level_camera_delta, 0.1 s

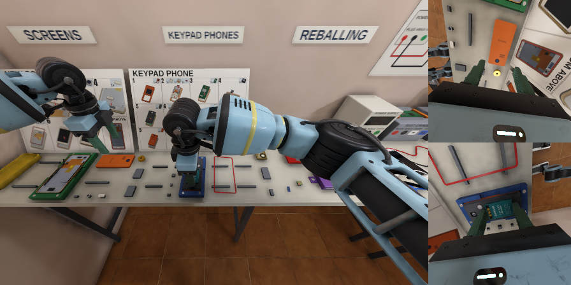R -68 385 257, -1 100 0, 1 0 -100, 55. L -341 323 335, 1 100 1, -1 -1 100, 61. Base. Head 0 44. Camera 1274, 0 70 72, 100 0 0

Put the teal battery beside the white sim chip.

R500500500500500500515 L486514499 B500500500 E500500
